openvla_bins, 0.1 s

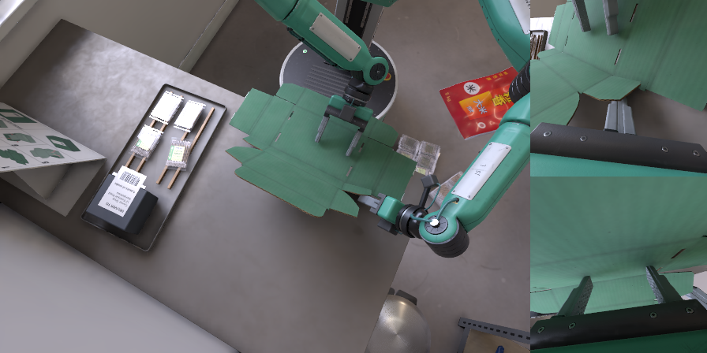R 187 -87 849, -33 86 39, 88 43 -21, 80. L 248 57 777, -46 -26 85, 76 38 53, 0. Base. Camera 1588, -7 -31 -95

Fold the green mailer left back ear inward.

128 128 128 128 128 128 185 128 116 125 129 129 128 0 128 128 128
